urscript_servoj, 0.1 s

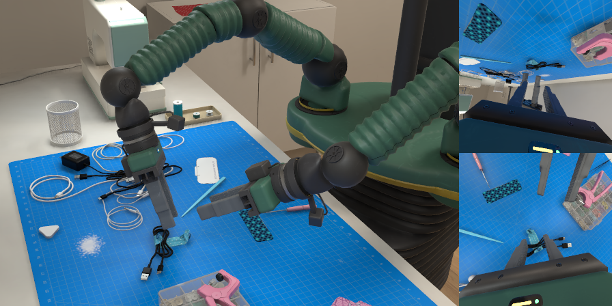R joints 4 51 0 60 22 75 32, 611 -142 60, -7 37 -93, 69 69 23, 40. L joints 28 42 44 105 66 27 -131, 585 -49 115, 35 -79 -50, 93 34 12, 40. Torso joints 479. Camera 1166 574 675, -63 -62 -47, -71 71 0
servoj([0.0751, 0.8966, 0.0056, 1.0469, 0.3811, 1.3130, 0.5540]) # right
rq_move(162) # right
servoj([0.4934, 0.7324, 0.7685, 1.8384, 1.1537, 0.4765, -2.2852]) # left
rq_move(161) # left
set_torso([0.479])

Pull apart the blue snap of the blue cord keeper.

servoj([0.0788, 0.8577, 0.0027, 0.9742, 0.3742, 1.4200, 0.5914]) # right
servoj([0.4936, 0.7315, 0.7689, 1.8389, 1.1539, 0.4766, -2.2848]) # left
